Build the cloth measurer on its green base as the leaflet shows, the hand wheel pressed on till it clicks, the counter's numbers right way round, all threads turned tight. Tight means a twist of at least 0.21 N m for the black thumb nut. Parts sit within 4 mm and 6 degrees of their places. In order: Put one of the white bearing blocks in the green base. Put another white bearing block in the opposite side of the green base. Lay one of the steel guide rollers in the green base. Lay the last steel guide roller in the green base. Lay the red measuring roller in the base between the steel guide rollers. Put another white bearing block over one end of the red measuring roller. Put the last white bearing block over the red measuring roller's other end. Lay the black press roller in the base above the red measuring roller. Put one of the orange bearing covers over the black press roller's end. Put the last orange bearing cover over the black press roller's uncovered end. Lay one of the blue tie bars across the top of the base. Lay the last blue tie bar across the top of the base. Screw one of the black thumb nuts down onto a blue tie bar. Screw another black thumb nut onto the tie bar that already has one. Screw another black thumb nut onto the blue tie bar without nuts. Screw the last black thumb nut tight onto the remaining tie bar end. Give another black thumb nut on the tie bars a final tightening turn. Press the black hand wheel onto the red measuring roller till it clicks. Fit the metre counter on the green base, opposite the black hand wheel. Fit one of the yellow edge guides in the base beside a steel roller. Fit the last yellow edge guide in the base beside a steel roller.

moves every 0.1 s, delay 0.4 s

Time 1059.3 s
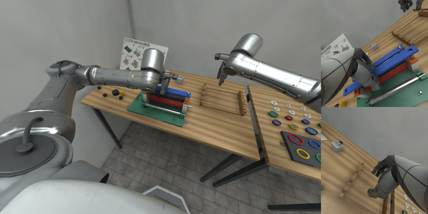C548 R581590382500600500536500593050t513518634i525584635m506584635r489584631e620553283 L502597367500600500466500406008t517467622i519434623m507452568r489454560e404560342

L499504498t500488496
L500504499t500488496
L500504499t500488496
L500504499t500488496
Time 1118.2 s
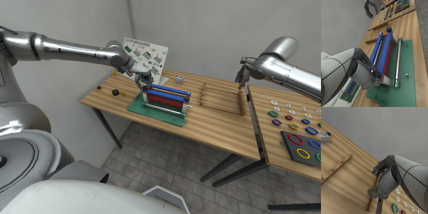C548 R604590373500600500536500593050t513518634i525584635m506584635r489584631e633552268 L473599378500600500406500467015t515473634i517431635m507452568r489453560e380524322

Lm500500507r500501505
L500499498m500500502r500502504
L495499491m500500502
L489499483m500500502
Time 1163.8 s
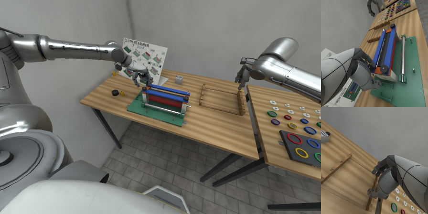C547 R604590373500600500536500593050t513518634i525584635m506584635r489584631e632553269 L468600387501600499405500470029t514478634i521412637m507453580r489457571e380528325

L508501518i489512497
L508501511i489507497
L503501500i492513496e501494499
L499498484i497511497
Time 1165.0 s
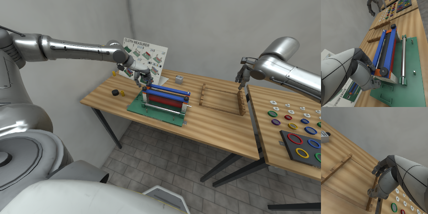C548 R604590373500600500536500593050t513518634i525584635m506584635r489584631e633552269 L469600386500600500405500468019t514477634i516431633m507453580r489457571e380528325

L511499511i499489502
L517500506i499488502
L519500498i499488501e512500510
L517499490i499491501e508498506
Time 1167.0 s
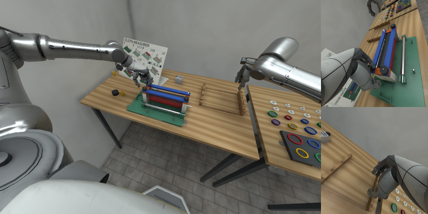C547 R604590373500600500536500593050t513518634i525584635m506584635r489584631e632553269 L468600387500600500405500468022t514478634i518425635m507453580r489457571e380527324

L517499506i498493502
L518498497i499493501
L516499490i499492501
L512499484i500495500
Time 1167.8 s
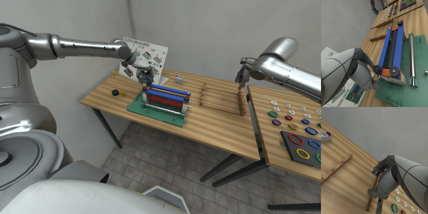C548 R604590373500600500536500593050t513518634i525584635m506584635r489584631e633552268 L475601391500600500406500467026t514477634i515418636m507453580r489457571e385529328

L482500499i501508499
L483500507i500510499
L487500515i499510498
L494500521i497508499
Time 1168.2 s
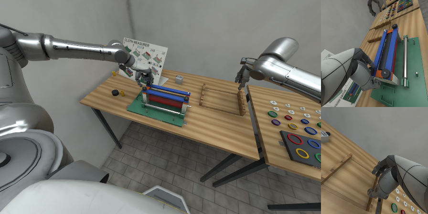C548 R604590373500600500536500593050t513518634i525584635m506584635r489584631e633553268 L471600385500600500405500468028t514478634i517414636m507453580r489457571e381527325

L503501520i497499500
L511501514i497495501
L517500506i497493501
L518499498i498491501
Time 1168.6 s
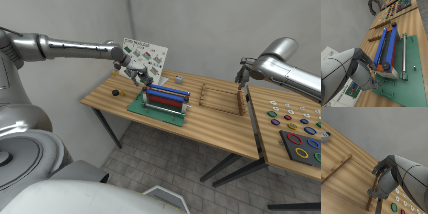C547 R604590373500600500536500593050t513518634i525584635m506584635r489584631e633553269 L467600390501600500405501468020t514478634i518429634m507453580r489457571e381528326

L517499490i498491501
L513499483i499492501
L505498480e499496498
L497498482i501501500
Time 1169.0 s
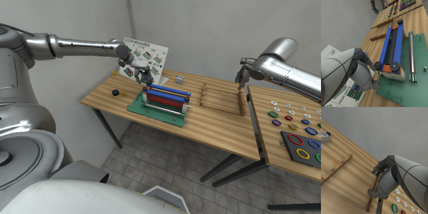C548 R604590373500600500536500593050t513518634i525584635m506584635r489584631e633553268 L472601394500600500406500467022t514477634i516426635m507453580r489457571e385529328

L490499486i501502500
L485500493i501505500
L483500500i500506500
L484500507i500509499
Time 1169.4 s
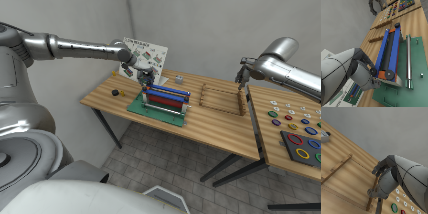C548 R604590373500600500536500593050t513518634i525584635m506584635r489584631e633552268 L474600387500600500405500467027t514477634i515415636m507453580r489457571e383527327

L487500515i498511499
L492500521i497512498
L497501525i494513498
L503501525i492513497
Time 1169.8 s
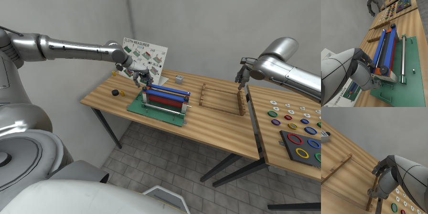C547 R604590373500600500536500593050t513518634i525584635m506584635r489584631e632553269 L469601386501600500405501469028t514478634i520414637m507453580r489457571e380527325

L507501523i489510497
L509502518i488506498
L510501512i487500499e508495505
L507501505i486495500
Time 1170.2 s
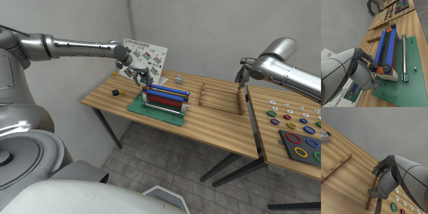C547 R604590374500600500536500593050t513518634i525584635m506584635r489584631e632553271 L470601391501600498404500472023t514478634i527424636m507453580r489457571e383529330

L500500500i488492500
L491500491i492500499
L484499485i493500499
L482499488
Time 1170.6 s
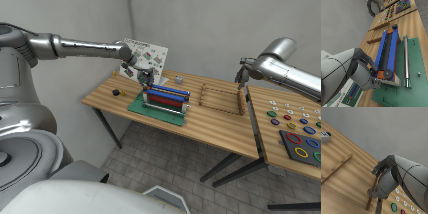C547 R604590374500600500536500593050t513518634i525584635m506584635r489584631e632553270 L476601390501600500405501470022t514477634i516425635m507453580r489457571e386528331

L481500497i495511498
L482500509500499501500i496515498
L484500518i497516497
L488501525i497519497
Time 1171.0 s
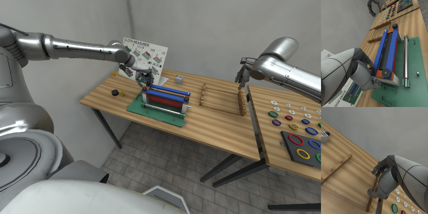C548 R604590373500600500536500593050t513518634i525584635m506584635r489584631e633552268 L472601385501600500405501468029t514477634i514412636m507453580r489457571e381527325

L493501528i495520496
L498501527i492520496
L504502524i489518496
L508502518i486516496
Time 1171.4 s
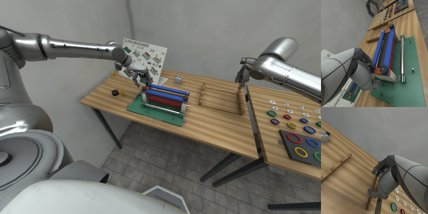C547 R604590374500600500536500593050t513518634i525584635m506584635r489584631e631553270 L469600388501600499404500472028t514478634i520413636m507453580r489457571e380528327

L507501509e507495504
L505500495i497518496
L501496490
Li496510497
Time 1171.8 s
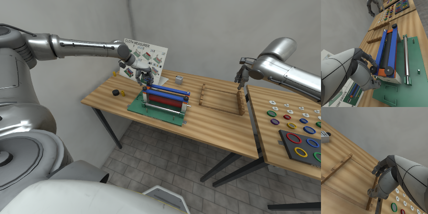C547 R604590374500600500536500593050t513518634i525584635m506584635r489584631e632553270 L473601394501600500404500470026t514477634i514419635m507453580r489457571e385530331

Li496511497
hold
Li497512497
L499498495
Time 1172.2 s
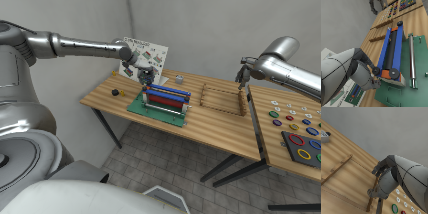C548 R604590373500600500536500593050t513518634i525584635m506584635r489584631e633552268 L475601391500600500405500467024t514477634i515422635m507453580r489457571e386527329

L498498488
L495498483
L489498483
L483498490i498514497
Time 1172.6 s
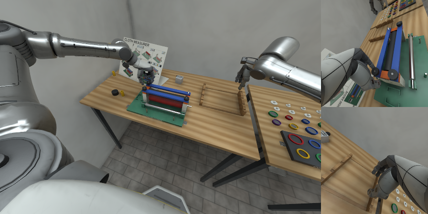C548 R604590373500600500536500593050t513518634i525584635m506584635r489584631e633552268 L475601391500600500405500467024t514477634i515422635m507453580r489457571e386527328

L480499499i498513497
L483500507i497506498
L490501513i498494501
L497500515i499490502
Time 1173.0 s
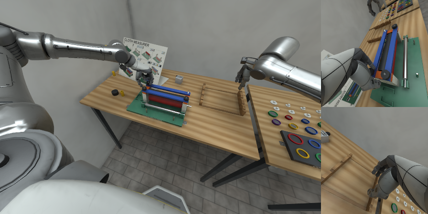C548 R604590373500600500536500593050t513518634i525584635m506584635r489584631e632552268 L471600385500600500405500468021t514477634i516428634m507453580r489457571e381526325

L504498514i500491502
L510498512i500490502
L516499507i499489501
L519500500i499488501e513500511
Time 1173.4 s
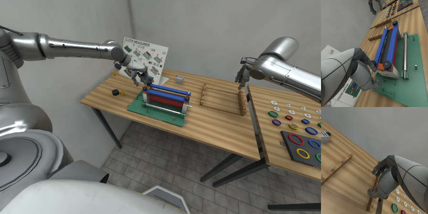C548 R604590373500600500536500593050t513518634i525584635m506584635r489584631e633552268 L467601390500600500405500468020t514477634i516430634m507453580r489457571e381527325

L518499492i500490501e509498507
L513498487e504499503
L506498491i500501500e503499502
Li500504500
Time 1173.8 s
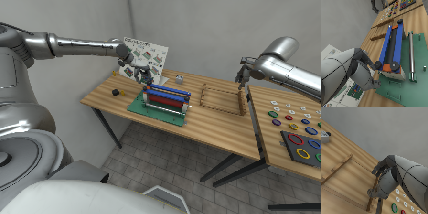C548 R604590373500600500536500593050t513518634i525584635m506584635r489584631e633552268 L472601394500600500406500467024t514477634i516421635m507453580r489457571e386528329

Li500505500
hold
L501499496i500504499
L500499488
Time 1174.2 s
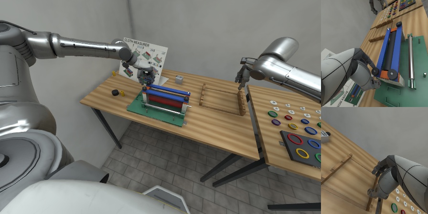C548 R604590373500600500536500593050t513518634i525584635m506584635r489584631e633553268 L475601391500600500405500467026t514478634i516418636m507453580r489457571e386527329

L496499484i500504499
L490499485
L485500490i500506500
L482499498i500507500
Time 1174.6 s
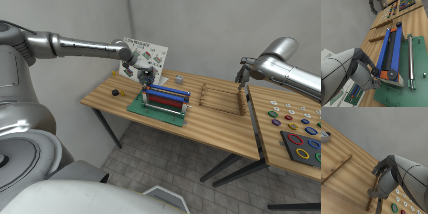C548 R604590373500600500536500593050t513518634i525584635m506584635r489584631e633552268 L475601389500600500405500467025t514478634i516420635m507453580r489457571e385527328

L483499506i500508499
L486500514i499508499
L492500520
L502501519i497498500
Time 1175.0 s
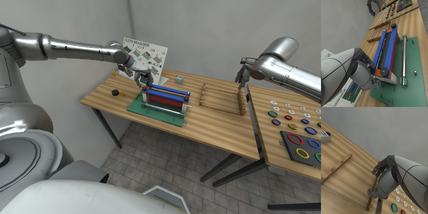C548 R604590373500600500536500593050t513518634i525584635m506584635r489584631e633553268 L470601385500600500405500468026t514478634i517418636m507453580r489457571e380527325

L510500514i498495500
L516499507i498492501
L518498499i499492501
L518498491i498489502e510497507
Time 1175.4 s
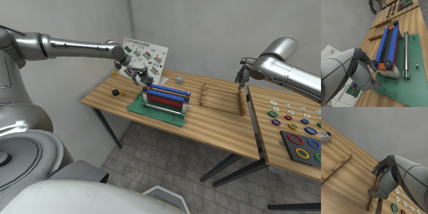C548 R604590373500600500536500593050t513518634i525584635m506584635r489584631e633553268 L467601392500600500405500468020t514478634i517431634m507453580r489457571e383528326

L517498487i498485502
L515498487i498483502
Li498481502
Li499478502
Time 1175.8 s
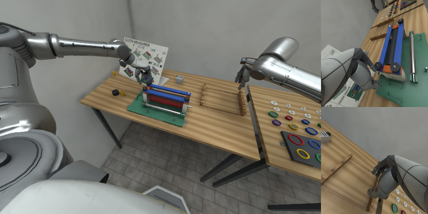C548 R604590373500600500536500593050t513518634i525584635m506584635r489584631e634552268 L472601394500600500406500466019t514477634i517432633m507453580r489457571e386528328

Li499477502
Li499475502
Li500495500
Li501509500
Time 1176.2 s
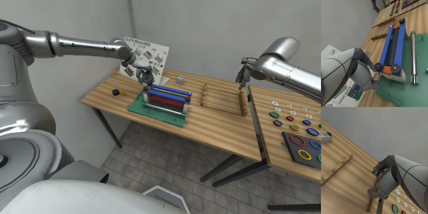C548 R605590372500600500536500593050t513518634i525584635m506584635r489584631e635552266 L473601393500600501406500465019t514477634i516431634m507453580r489457571e387527327

Li501513499
hold
L500499499i500504500
L494498505
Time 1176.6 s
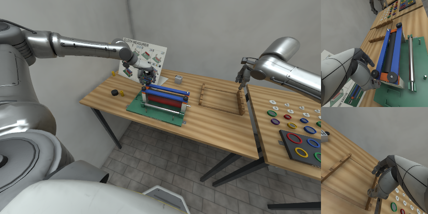C548 R604590373500600500536500593050t513518634i525584635m506584635r489584631e632552269 L475600391500600500406500467029t514478634i516412636m507453580r489457571e385527330

L486496513i500503500
L489491511
L500485502
L512487493
